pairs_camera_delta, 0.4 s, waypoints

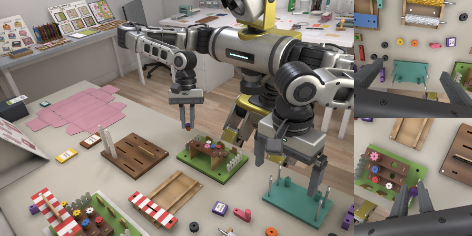R 36 22 883, 6 97 23, -98 2 18, 18. L 224 117 551, 12 84 54, -63 -36 69, 110. Base. Camera 617, -12 -84 -54

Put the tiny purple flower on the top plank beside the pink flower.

R: position x=+17 y=+20 z=-47 rotation rx=+3.3 ry=+25.6 rz=+16.6 grip=-17 | L: position x=+0 y=+0 z=+0 rotation rx=+0.1 ry=+0.0 rz=+0.0 | base forward=+0 left=+0 turn_left=+0.0
